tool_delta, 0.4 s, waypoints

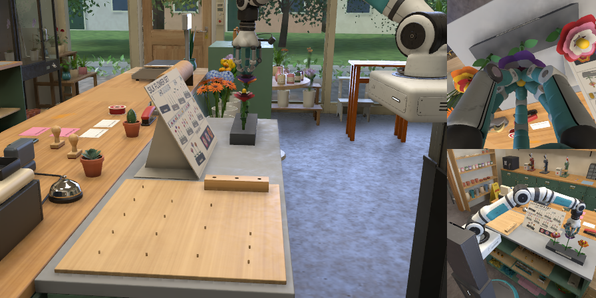R 87 243 1844, -1 100 1, -98 -1 -17, 9, tips 0 -13 145, 12 -4 146, 7 10 146, -7 10 146, -12 -4 146. Base. Camera 484, 0 29 96, 100 -1 0

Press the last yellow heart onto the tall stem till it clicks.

R501500500501501500491t500512493i483506490m490485489r511486489l517506489 B500500500
